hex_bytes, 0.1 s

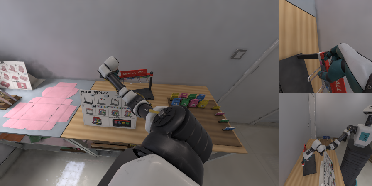R -188 486 650, 33 92 21, -66 6 75, 24, tips 15 19 124, 15 72 125, 6 44 74, -10 40 66, -22 39 60. Base. Head -56 46. Camera 733, 0 72 69, 100 0 0

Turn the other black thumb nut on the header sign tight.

8168117F7800800800B81800800800800800800800800800800800800800800800800800800800800
